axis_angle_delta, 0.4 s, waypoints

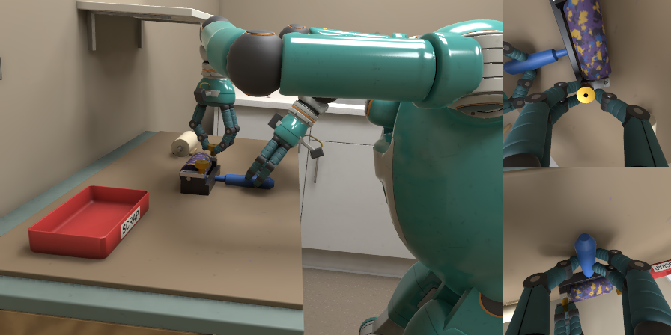R 399 91 34, 51 23 -83, -10 97 21, 18, tips 0 -19 145, 12 19 146, -12 15 145. L 508 41 79, 0 0 -100, 98 -21 0, 17, tips 0 17 145, 12 -17 146, -12 -16 146. Base. Camera 254 934 309, 17 -94 -29, -98 -20 7

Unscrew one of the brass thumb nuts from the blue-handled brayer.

right position: 0.1 0.0 0.0; rotation: 0.52 -0.46 -0.72 0.6; gripper: 0.3; thumb: 0.0 1.0 -0.4; index: 0.0 -1.2 -0.4; middle: 0.0 -0.4 -0.1
left position: -0.1 0.1 0.1; rotation: 0.01 -0.01 1.00 56.1; gripper: 0.2; thumb: 0.0 -0.8 -0.3; index: 0.0 0.4 -0.1; middle: 0.0 0.6 -0.2
base: 0.0 0.0 0.0
